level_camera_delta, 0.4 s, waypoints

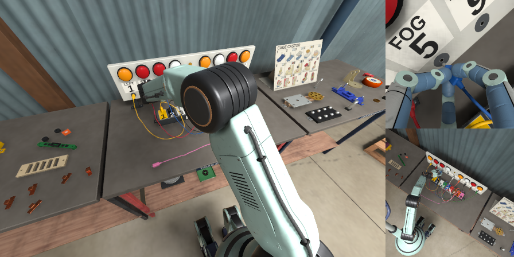R -163 444 641, 0 56 83, 51 72 -48, 4, tips 0 -6 143, 12 4 145, -12 4 145. Base. Head -18 50. Camera 567, 0 76 65, 100 0 0

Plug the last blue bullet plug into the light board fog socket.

R495501512499500500510t500512493i469490477m531490477 B500500500 E500500
